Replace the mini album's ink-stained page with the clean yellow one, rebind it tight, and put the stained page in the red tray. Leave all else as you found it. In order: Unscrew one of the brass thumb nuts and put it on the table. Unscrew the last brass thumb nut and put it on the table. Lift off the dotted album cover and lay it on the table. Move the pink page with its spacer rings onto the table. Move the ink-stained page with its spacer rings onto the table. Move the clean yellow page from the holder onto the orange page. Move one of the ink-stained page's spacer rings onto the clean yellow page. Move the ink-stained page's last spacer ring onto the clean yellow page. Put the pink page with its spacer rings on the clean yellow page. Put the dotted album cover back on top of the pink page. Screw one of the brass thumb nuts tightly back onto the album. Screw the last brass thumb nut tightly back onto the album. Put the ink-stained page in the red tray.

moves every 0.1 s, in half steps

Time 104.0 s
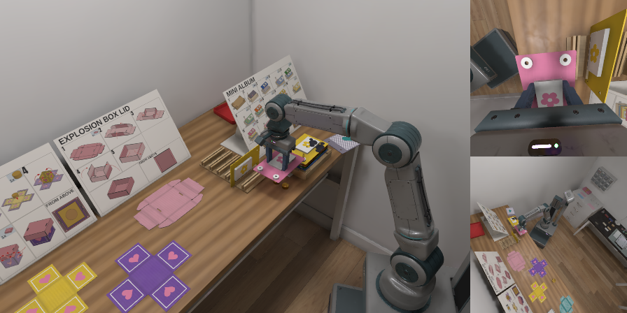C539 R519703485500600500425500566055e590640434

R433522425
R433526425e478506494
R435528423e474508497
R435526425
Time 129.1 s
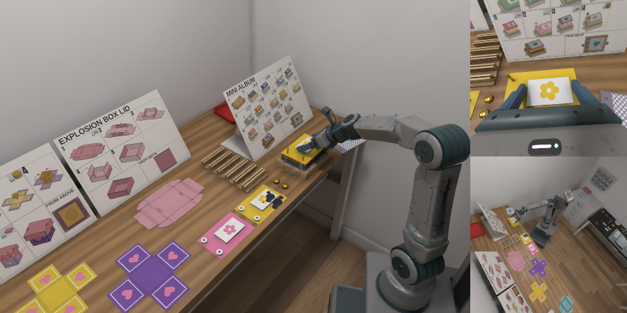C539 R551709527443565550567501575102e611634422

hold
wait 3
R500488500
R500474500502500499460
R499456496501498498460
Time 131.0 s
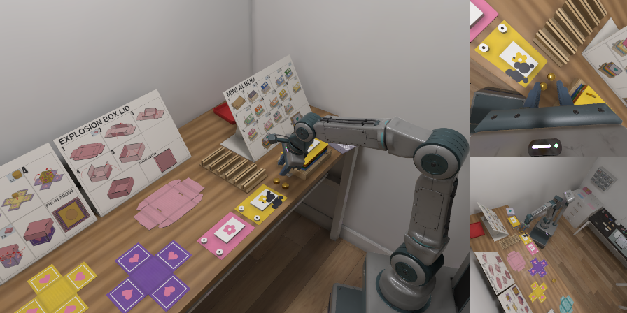C539 R523706482473593524487472595033e607634416

R432536398490444465500
R434536396487444468500
R434536398485444469500
R441534408486446473500
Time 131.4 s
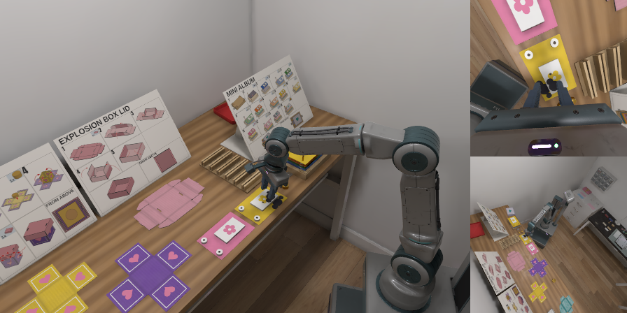C539 R510713462490599509446486583033e595637423

R449528423486454479500e441524535
R466518445488468487500e460518528
R478512467492480492500
R489506482
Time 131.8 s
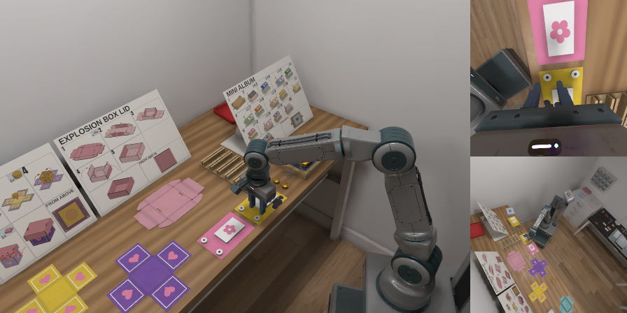C539 R502717449500600501426500568033e585640428

R496502493
hold
hold
hold
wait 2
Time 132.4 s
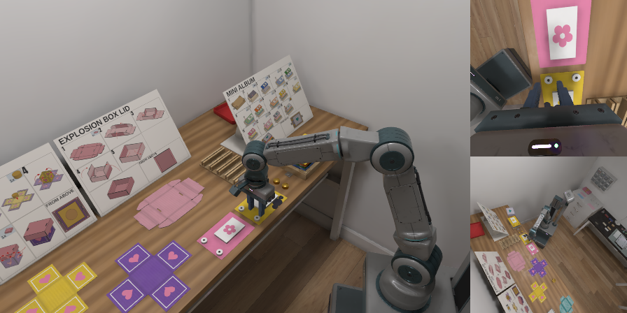C539 R501718449500600500426500567033e585641428

R502510501
R502520501
R504534501
R502542499
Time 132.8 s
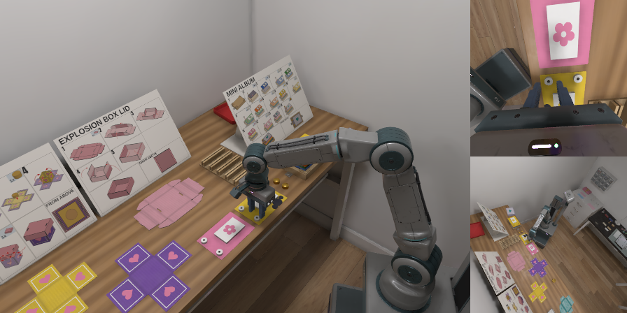C539 R502721449500600500426500567033e585641428

R502540499
R501530502
R502516501
hold
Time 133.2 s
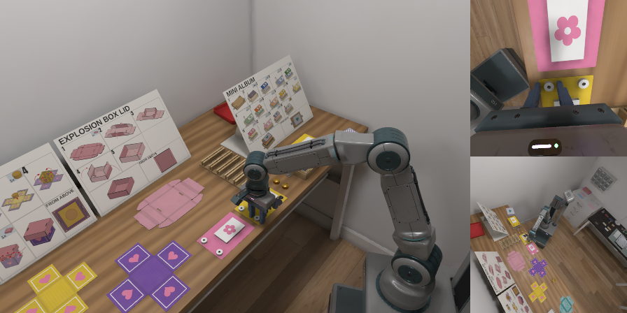C539 R502728449500600500426500567033e583642429

hold
hold
R498500501500500500483
hold
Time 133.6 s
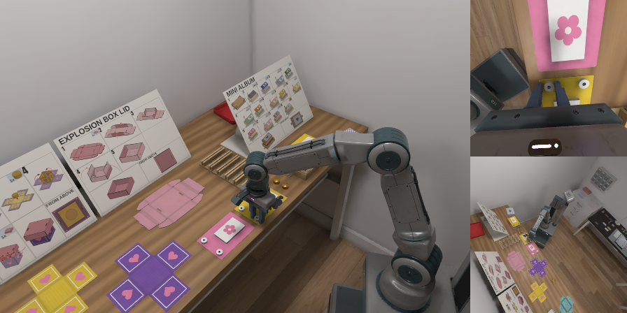C539 R502728449500600500426500567020e583642429

hold
hold
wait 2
R502488499
R502476501
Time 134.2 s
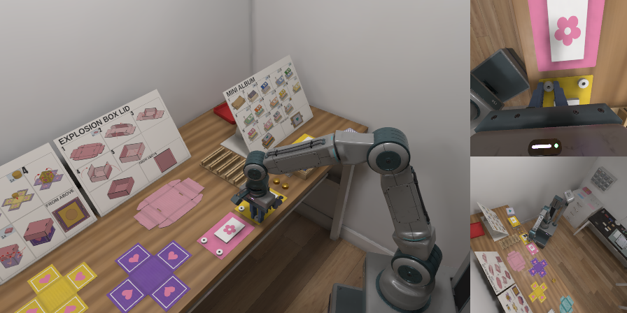C539 R502727449500600500426500567020e583641429

R508466508
R516466520
R532468541
R548468559
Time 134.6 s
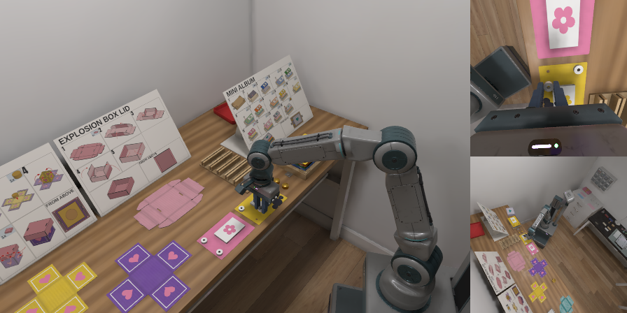C539 R507720454500600500426500567020e587640428

R563468576
R570464586
R573462592
R574460594
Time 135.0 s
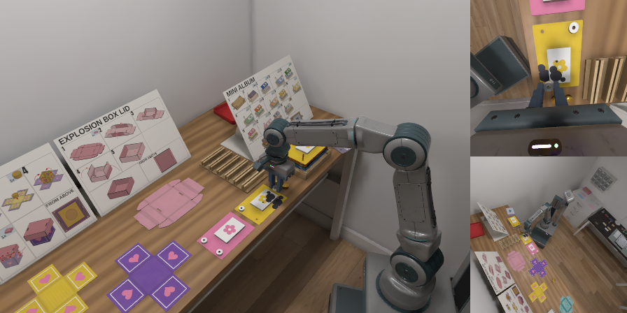C539 R520712472500600500426500567020e594638428

R573460592
R573462592
R575462591
R573464590
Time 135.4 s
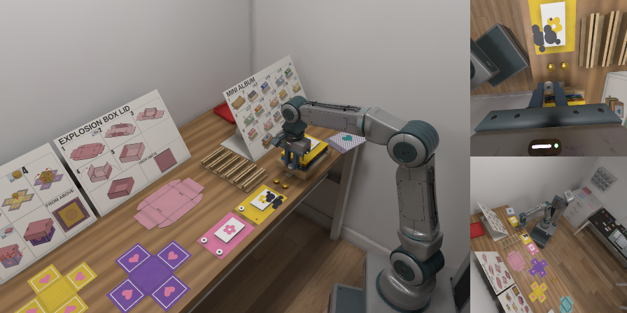C539 R535705491500600500426500567020e598637430

R566472581e516504527
R557482569
R541494549
R523502531
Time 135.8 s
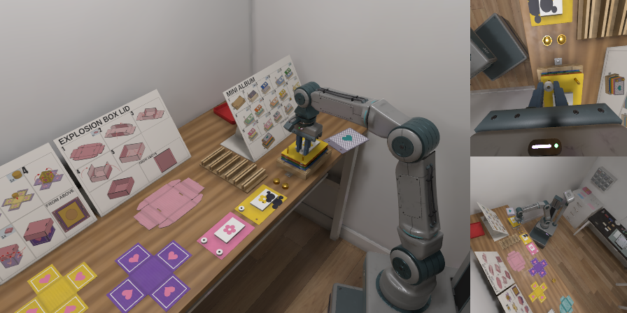C539 R545701503500600499426500567020e601638435

R510504514
hold
hold
R500500500
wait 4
R500502500
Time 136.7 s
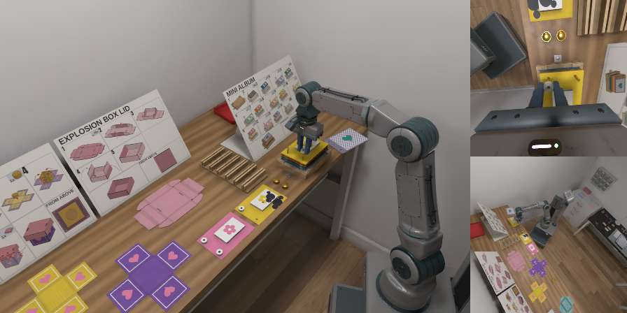C539 R546702505500600500426500567020e601639436

R500506500
R500510500
R502512499
R500512500
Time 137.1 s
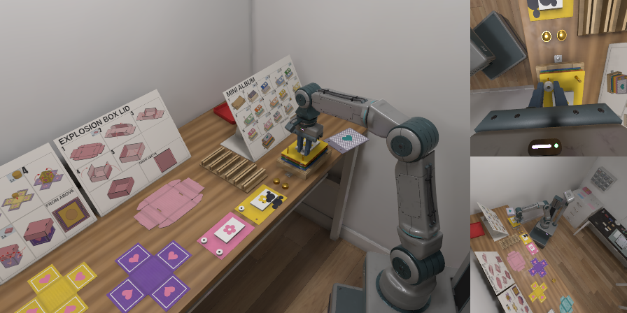C539 R546704504500600500426501567020e601639436

R500510500
R500510500
R500512500
R500512500
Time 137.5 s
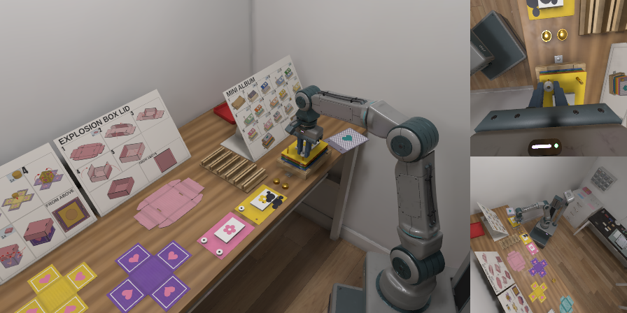C539 R546705504500600500426500567020e600639436

R500512500
R500510500
R500510500
R500512500
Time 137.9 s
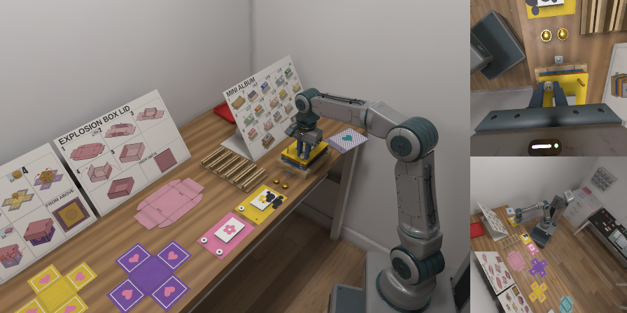C539 R546708505500600500426500567020e600639437

R500512500
R500512500
R500512500
R500512500
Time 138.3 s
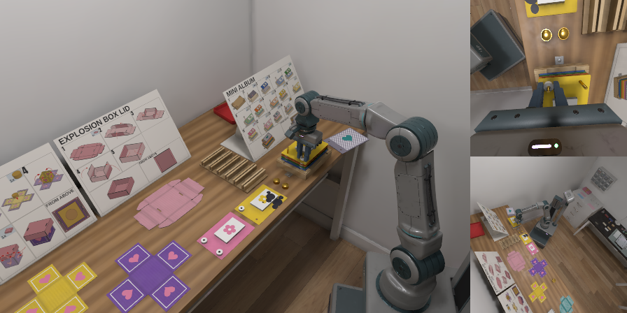C539 R546711504500600500426500567020e600639437

R500508500
hold
hold
R500500500500500500513
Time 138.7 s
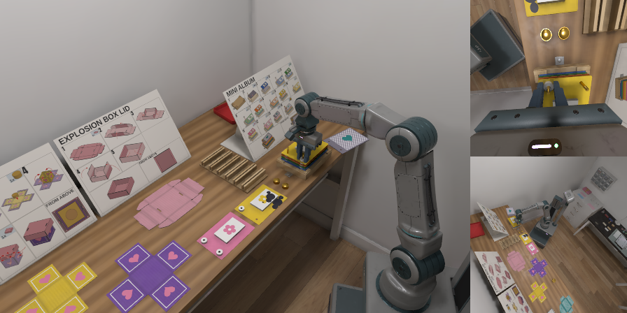C539 R546712504500600500426500567020e600639437

hold
hold
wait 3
R500486500
R500470500
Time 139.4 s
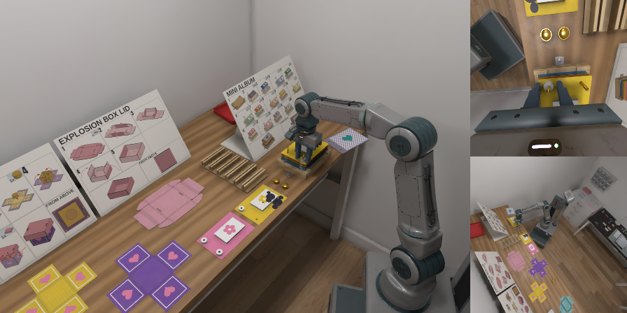C539 R546712504500600500426500567033e600639437

R495454495
R487450489
R466464476
R448484461
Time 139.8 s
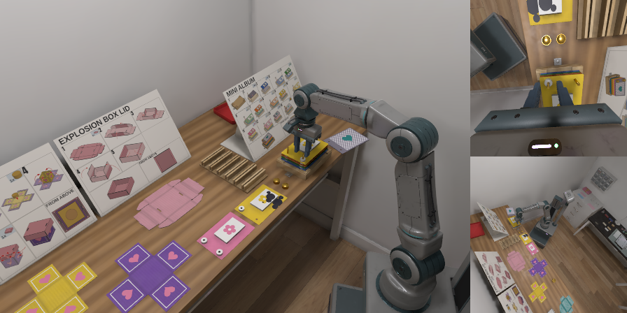C539 R543702502500600500426500567033e600639435

R432502448
R426512444
R416522438
R408530430
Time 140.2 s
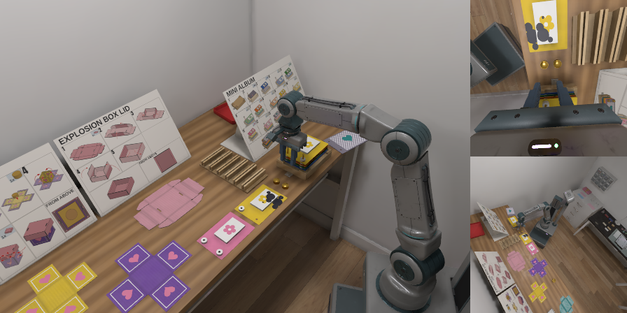C539 R528704491501600500426500567033e595639434

R400534424
R395536421
R393536420e449522510
R395536421
